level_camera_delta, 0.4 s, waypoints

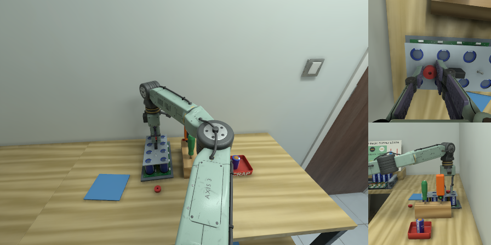R -140 454 600, 0 100 0, 18 0 -98, 26. Base. Camera 552, 0 52 85, 100 0 0

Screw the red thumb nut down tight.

R498500501500595500491 B500500500
